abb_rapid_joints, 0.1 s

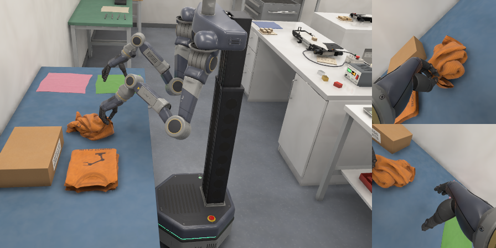R joints -60 36 55 119 -29 -98 -15, 453 -126 993, 0 0 -100, 100 0 0, 96, tips 15 -12 123, 21 106 124, 4 106 125, -13 107 122, -28 104 102. L joints 48 37 -85 108 11 -81 46, 482 119 893, 2 0 -100, -100 2 -2, 0, tips 18 -50 120, 25 -59 125, 4 -56 124, -12 -53 122, -27 -55 109. Torso joints 613. Base. Camera 384 1517 1727, -16 -84 -52, -99 15 7
T_ROB_R: MoveAbsJ [-60.2,35.7,55.0,119.3,-29.3,-98.1,-14.6], vmax, fine, tool0;
T_ROB_R: g_MoveTo 96.0;
T_ROB_R: Set_thumb [14.9,-12.0,123.1];
T_ROB_R: Set_index [21.1,105.6,124.2];
T_ROB_R: Set_middle [3.9,106.3,125.3];
T_ROB_R: Set_ring [-12.6,106.7,121.6];
T_ROB_R: Set_little [-28.2,104.4,102.2];
T_ROB_L: MoveAbsJ [47.6,37.5,-84.5,107.8,11.4,-80.8,45.8], vmax, fine, tool0;
T_ROB_L: g_MoveTo 0.0;
T_ROB_L: Set_thumb [17.5,-49.6,120.5];
T_ROB_L: Set_index [25.2,-59.3,125.2];
T_ROB_L: Set_middle [4.4,-55.5,124.0];
T_ROB_L: Set_ring [-12.3,-53.5,121.6];
T_ROB_L: Set_little [-27.5,-55.4,109.1];
Set_torso [612.7];
Set_base [0.0,0.0,0.0];

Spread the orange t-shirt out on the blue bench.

T_ROB_R: MoveAbsJ [-60.2,35.9,54.9,119.3,-29.3,-98.2,-14.7], vmax, fine, tool0;
T_ROB_L: MoveAbsJ [44.2,41.0,-80.6,111.1,13.8,-83.5,45.7], vmax, fine, tool0;
T_ROB_L: Set_thumb [20.8,-76.5,103.5];
T_ROB_L: Set_index [19.9,-38.8,116.5];
T_ROB_L: Set_middle [4.4,-47.9,120.1];
T_ROB_L: Set_ring [-12.3,-54.1,121.6];
T_ROB_L: Set_little [-27.3,-56.1,109.1];
Set_torso [611.8];
Set_base [-0.1,0.1,0.0];
